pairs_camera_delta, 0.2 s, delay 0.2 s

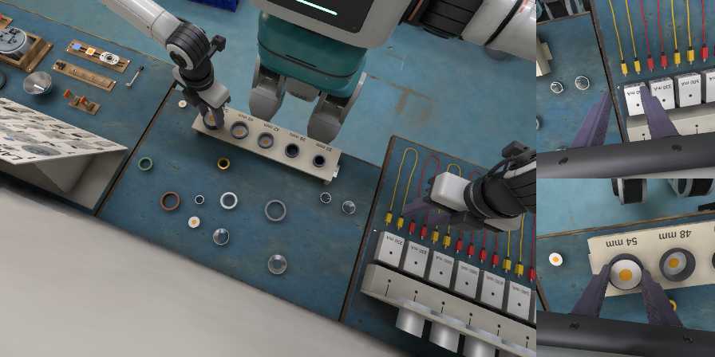R -156 -170 729, -4 28 96, 78 61 -14, 47. L 332 80 570, -3 29 96, 91 41 -9, 45. Base. Camera 720, 4 -28 -96

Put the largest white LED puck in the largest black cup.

R: position x=+0 y=+0 z=+0 rotation rx=-0.1 ry=+0.0 rz=+0.0 grip=+10
